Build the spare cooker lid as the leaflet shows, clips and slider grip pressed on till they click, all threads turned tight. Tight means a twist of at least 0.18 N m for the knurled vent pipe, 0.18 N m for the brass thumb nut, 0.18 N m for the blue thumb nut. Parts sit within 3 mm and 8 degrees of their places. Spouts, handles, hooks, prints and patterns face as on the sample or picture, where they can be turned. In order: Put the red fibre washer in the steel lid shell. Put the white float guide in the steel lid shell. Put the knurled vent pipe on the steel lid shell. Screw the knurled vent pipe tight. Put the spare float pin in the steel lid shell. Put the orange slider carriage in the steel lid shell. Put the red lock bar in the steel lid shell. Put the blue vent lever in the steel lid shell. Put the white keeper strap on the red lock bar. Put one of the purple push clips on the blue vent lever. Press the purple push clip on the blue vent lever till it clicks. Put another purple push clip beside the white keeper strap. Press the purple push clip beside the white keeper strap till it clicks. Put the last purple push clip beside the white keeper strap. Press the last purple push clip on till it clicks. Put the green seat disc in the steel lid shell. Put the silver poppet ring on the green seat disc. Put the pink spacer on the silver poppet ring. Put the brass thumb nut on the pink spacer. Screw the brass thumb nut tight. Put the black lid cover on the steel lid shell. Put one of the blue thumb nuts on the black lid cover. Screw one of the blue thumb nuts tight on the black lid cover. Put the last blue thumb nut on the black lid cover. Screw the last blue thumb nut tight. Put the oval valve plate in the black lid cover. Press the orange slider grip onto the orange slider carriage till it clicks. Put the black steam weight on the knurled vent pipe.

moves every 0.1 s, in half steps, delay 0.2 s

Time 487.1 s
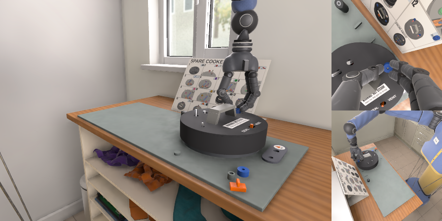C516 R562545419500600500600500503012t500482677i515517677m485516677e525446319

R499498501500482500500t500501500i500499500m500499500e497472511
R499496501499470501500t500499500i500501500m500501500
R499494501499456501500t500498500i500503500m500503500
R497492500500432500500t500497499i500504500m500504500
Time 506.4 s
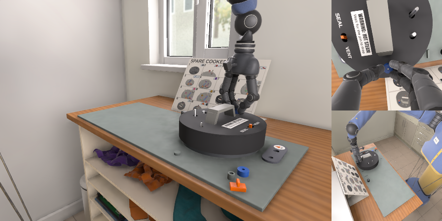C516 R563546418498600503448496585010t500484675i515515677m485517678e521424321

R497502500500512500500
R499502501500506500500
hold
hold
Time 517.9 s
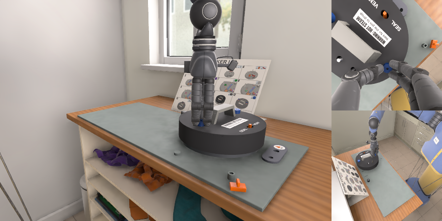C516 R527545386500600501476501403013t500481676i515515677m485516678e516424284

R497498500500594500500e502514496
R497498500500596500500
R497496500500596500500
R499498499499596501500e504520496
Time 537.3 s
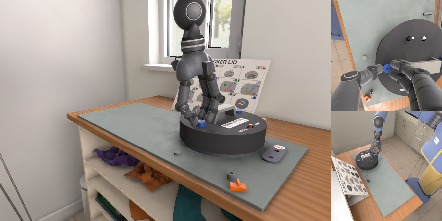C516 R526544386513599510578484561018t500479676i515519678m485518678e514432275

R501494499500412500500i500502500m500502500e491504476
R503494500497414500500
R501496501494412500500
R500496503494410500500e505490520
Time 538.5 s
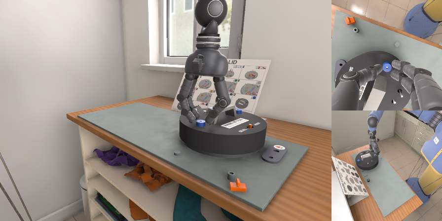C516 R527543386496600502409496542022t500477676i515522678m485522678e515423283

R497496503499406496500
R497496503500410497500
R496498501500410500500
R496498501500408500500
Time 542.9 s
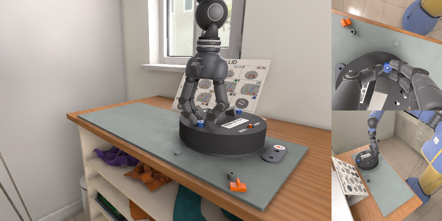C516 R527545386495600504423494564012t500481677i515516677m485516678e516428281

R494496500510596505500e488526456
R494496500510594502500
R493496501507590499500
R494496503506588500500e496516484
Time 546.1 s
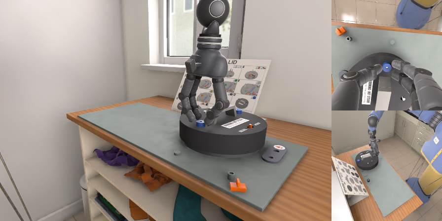C516 R527543386495600504423494563022t500477677i515522678m485521678e514424280

R496494504499398490500
R497494503499404493500
R497498503499410499500
R497498503500412500500
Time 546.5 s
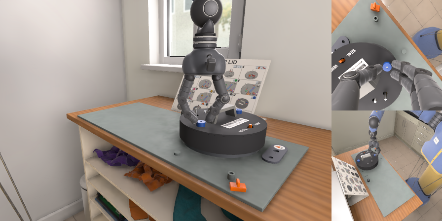C516 R527543387500600501400500493022t500477677i515522678m485521678e514418286

R497498503500408500500
R496498501499406499500e498490504
R494496503499406499500
R494494503500406500500e497488503
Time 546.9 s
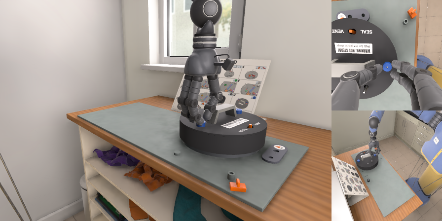C516 R527544387500600500427500432022t500477677i515522678m485521678e514417287

R496498501499404501500
R496498501494402500500e499480523
R496498504493402498500
R496496504492400497500e496470537
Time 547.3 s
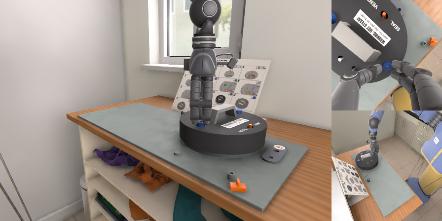C516 R526543387500600499490499401022t500477677i515522678m485521678e514413289

R493498501490398495500
R492498500490396493500
R493502498492396491500e494478517
R496504498495400491500
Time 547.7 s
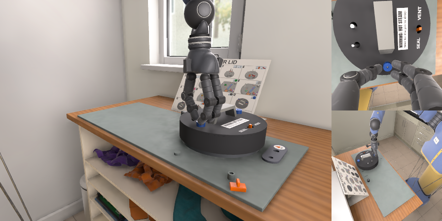C516 R526544387505600494561493421022t500477677i515522678m485521678e513407296

R494504497495402491500
R496502498497426494500e495496486
R497500500500468497500
R496498501
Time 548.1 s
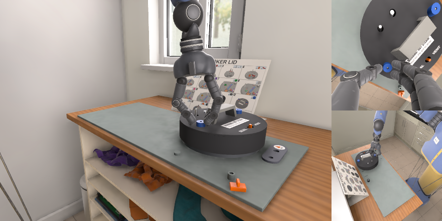C516 R525545387514599497597485483022t500477677i515522678m485521678e511402298

R496498501500500500500
Rt500499500
Rt500501500
R499498501500514500500t500505500i500496500m500495500e512530492
R499498501501538501500e517544492
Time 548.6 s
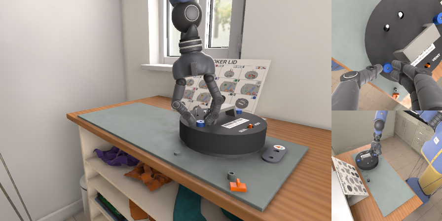C516 R525545387515599499598485490022t500477676i515522678m485521678e511402297

R500500503503564506500t500505500
R501498504504588507500t500499500i500496500m500495500
R501498504505600509500t500499500i500496500m500495500
R503498503507604507500t500501499i500501500m500499500e509532486
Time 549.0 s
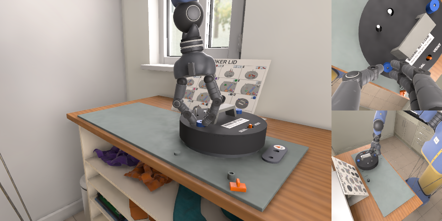C516 R526545387512599496593487465015t500481677i515519678m485517678e513407296

R500500500508604506500t500506498i500500499m500498498
R500500500510602505500t500510497i500498499m500496498e504532469
R500498500508600503500t500512496i500494498m500493497
R499496499507598502500
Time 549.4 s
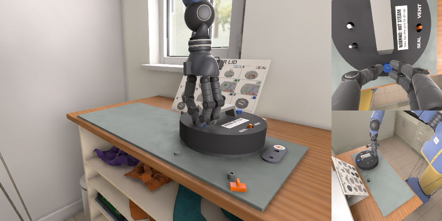C516 R526545387503600495542495410015t500480677i515517678m485516678e515413294

R499498499506596500500e502526473
R499498499504594499500
R497498500501590499500e502510493
R496498498500588500500e500500500
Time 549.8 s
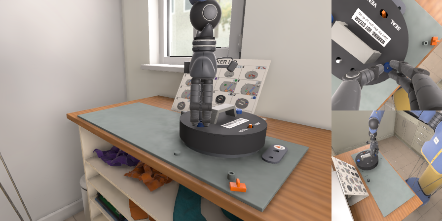C516 R527545387499600500471500404012t500482676i515517677m485516678e515419288

R496498498500590500500
R496498498500594500500e503516494
R497498497499596501500
R496498498500598503500
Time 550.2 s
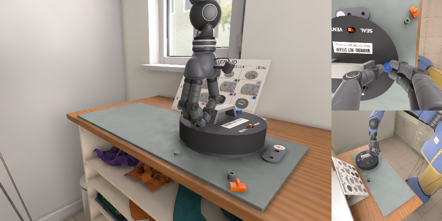C516 R527545387500600501417501444012t500482676i515516677m485516677e515420286

R497498500501598504500e502520487
R497498497501598507500
R497498497503598509500
R496498498505600509500e497530465
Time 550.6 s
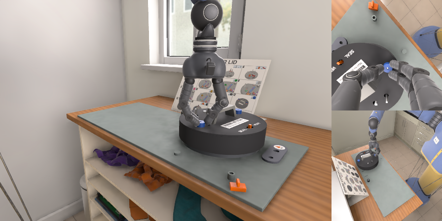C516 R527545387499600501401499514012t500482676i515516677m485516677e516424285

R496498498507600507500
R494496500508598506500
R494496500510596505500e490530454
R494496500508594503500
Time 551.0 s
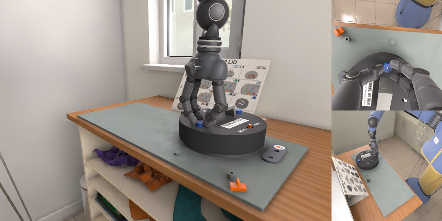C516 R527545386495600506437492577012t500482676i515517677m485516678e515429278

R494496500507592502500
R494496503508590500500e492518474
R494496503507588499500
R496496504501586499500
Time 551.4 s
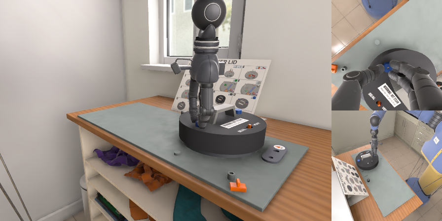C516 R526545386500599514502486599011t500483676i515516677m485515677e513435270

R494498506500584500500t500507497i500498499m500498499e508498520
R496498507500584500500t500505498i500500501m500500501
R496498507500584500500
R497498506500574500500e510496531
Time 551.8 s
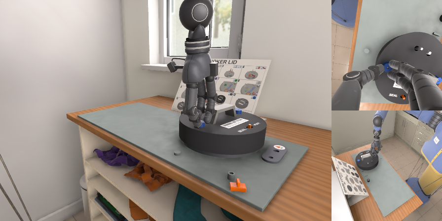C516 R526545386510599513561484577009t500482676i515515677m485513676e514435271

R498498504500542500500
R498498504499514499500
hold
hold
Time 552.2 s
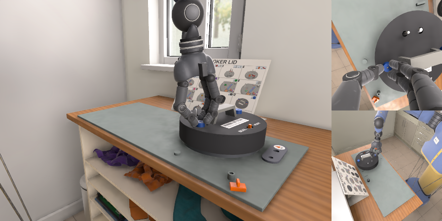C516 R525545386515599507591484538010t500482676i515515678m485513677e515434277

R497498500500500500500
hold
Rt500506498i500499499
hold
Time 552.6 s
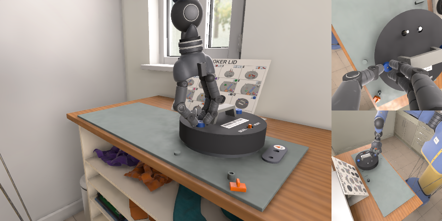C516 R525545386515599506591483537010t500482676i515515678m485513677e516433278

R497498500500500500500
hold
Rm500498499
hold
hold
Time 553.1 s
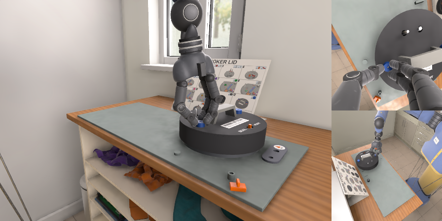C516 R525545386515599506591483537010t500483676i515516677m485514677e516434277

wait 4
R497498503500492500500t500504499m500499500e497494497
R500498506500482500500t500499499i500502500m500503500e496486496
R501496504500468500500t500495500i500505501m500507501e492480491
R500492503500456500500t500495500i500506501m500508501
R499490501500438500500t500495501m500507501e488498470
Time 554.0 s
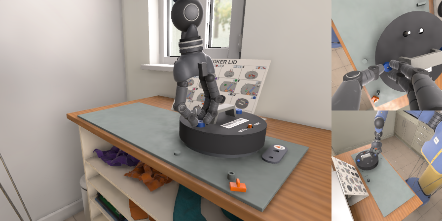C516 R525545386515599507589483543011t500482677i515516677m485514677e515431277

R499492499500422500500e488506464
R500492497500416500500t500499500m500501500e488504467
R500492497500416500500e491504476
R500494500497414500500e496500487
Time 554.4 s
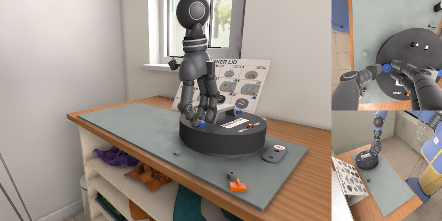C516 R526544387510599513562484577023t500476677i515521678m485522678e513429273

R501496501494412500500
R501498504493410498500e505486523
R501498504492406497500
R498498504492404497500
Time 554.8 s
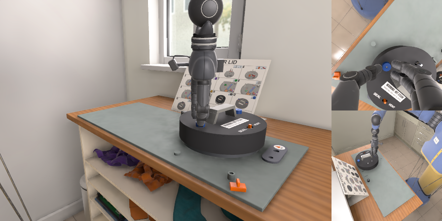C516 R526543386501599515502485599023t500476677i515522678m485522678e512428271

R498496504490404495500e509472547
R498496504490400493500
R498498504492400491500
R497498503495404491500
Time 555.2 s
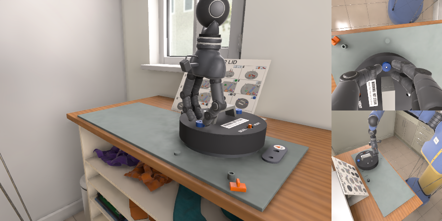C516 R526544387495600507437491577023t500476677i515522678m485522678e514423280

R496496501497406491500
R496496501499406493500
R497496503499404496500
R497500503500404497500e498490507
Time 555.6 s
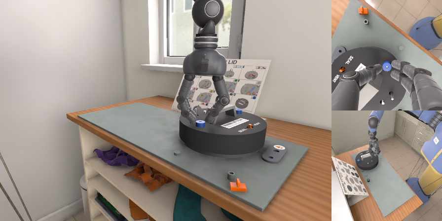C516 R527543387498600500401498515023t500476677i515522678m485522678e514418286

R497502503500404500500
R494504503500404500500
R496506501500402500500e498492507
R496506501501424499500
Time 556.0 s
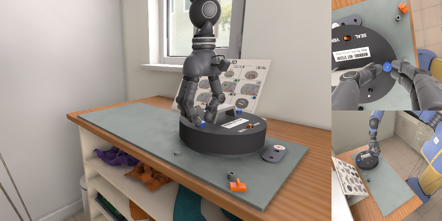C516 R527544387500600500416500446023t500476677i515522678m485522678e514416288

R497500503501464499500
hold
hold
hold
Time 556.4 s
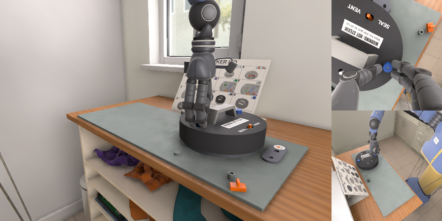C516 R526545388500600501455501411023t500476677i515522678m485522678e514414289

hold
hold
R497498500
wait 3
R499498501500522500500t500505500i500495500m500495500
R499498501500548500500e503510497
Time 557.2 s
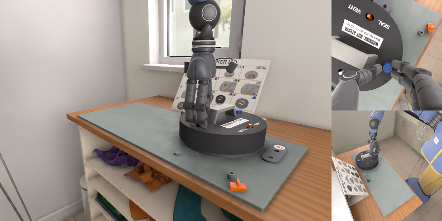C516 R527546387500600501454501411023t500476677i515522678m485522678e514414289

R497498500500572500500t500505500i500495500m500495500
R497496500500590500500t500501500i500499500m500499500
R497496500500596500500t500505498i500497498m500497498e504520493
R497498500500596500500t500509496i500494497m500495497
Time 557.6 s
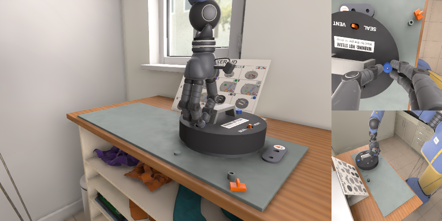C516 R527546387500600501423501437017t500479677i515518679m485518679e514416288

R497498500500598503500t500511496i500493497m500493497e504520493
R497498500500602506500
R499496499501602507500i500493498
R497496497503602509500e501528472
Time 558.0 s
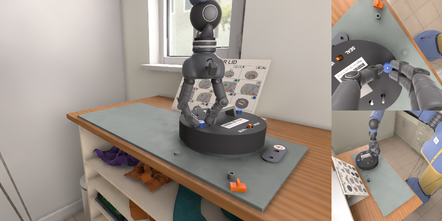C516 R527546387499600501400499505015t500480676i515518678m485517677e515419287

R497496497505602509500
R496496498507600507500i500492497e495534457
R494496497508596506500
R494496500510594505500e490530452
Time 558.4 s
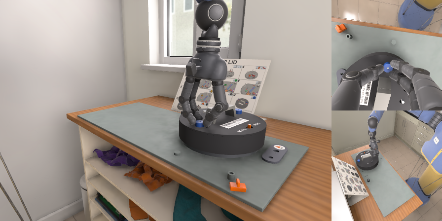C516 R527546386495600505432493573013t500482676i515518678m485516677e515425282

R494496500510594502500
R493498501508592500500t500505498i500496499m500499500e491522464
R494498503506590500500t500503499i500498500m500501501
R494498503506590500500e499512493
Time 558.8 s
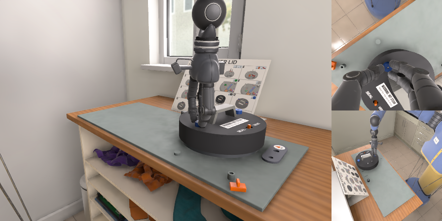C516 R526545386500599514496486599009t500483676i515515677m485514676e513431272

R496498504503588500500t500505498m500499500
R497498506501584499500t500504499
R497498500500470500500e496504490
hold
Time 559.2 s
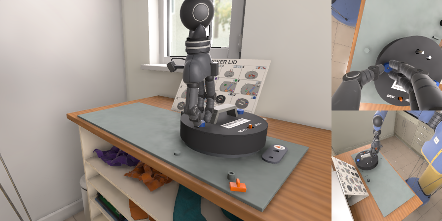C516 R526545386509599514557484581010t500483676i515514677m485516678e513433271

R497498494500452500500i500499500m500497499
Rt500503499m500496499
Rt500504499i500497499m500495499
R497500503500496500500t500503499i500498499m500496499
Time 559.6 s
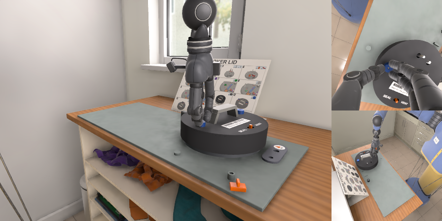C516 R526545386507599515539483590009t500484676i515515677m485517678e512432269

R497500503500488500500t500499500i500501500m500499500
R497498503499476501500t500494501i500506501m500504501
R498496504499464501500t500492501i500508501m500506501
R500496506496448501500t500493501m500507501
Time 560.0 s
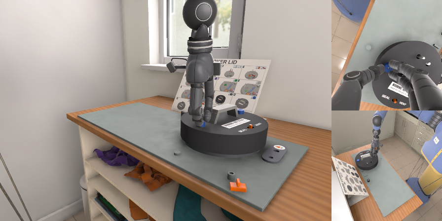C516 R526545386506599516534483592009t500484676i515515677m485516678e512433269

R503494506494426500500e504486518
R503492506492412500500t500499500i500501500m500502500
R501494504490408498500
R500498503490406495500e510478546
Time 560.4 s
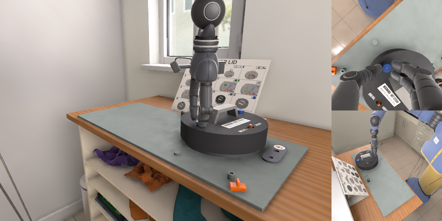C516 R527544387499599513490486599024t500476677i515522678m485522679e513431272

R500502503492404494500
R498504504493402493500e506472541
R496508504493414493500
R497502503496450496500
